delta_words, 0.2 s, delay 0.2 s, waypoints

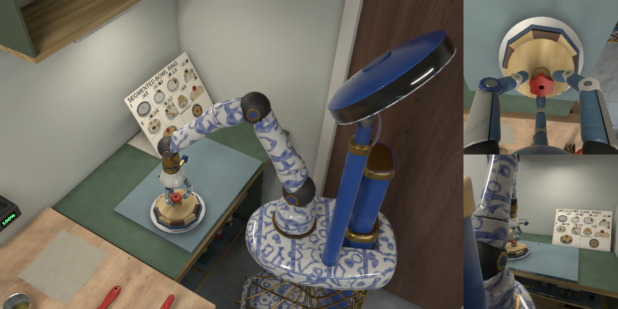R -213 1272 1063, 0 100 0, 59 0 -81, 47, tips 0 -32 147, 28 16 147, -27 16 147. Base. Camera 1380, 0 70 71, 100 1 0

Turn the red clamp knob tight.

R right 0 ccw 46 close 1i499500500m501499500 B500500500
